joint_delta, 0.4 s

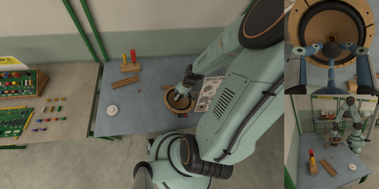R joints 16 21 132 2 23 -91, 338 -99 131, -1 0 -100, 29 96 -1, 51, tips 0 -34 146, 29 17 146, -29 16 146. Torso joints 317. Base. Camera 34 203 751, 48 -5 -87, -10 -99 0

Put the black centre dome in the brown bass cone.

R507523526492450500485t500504499i493497498m507496498 B500500500
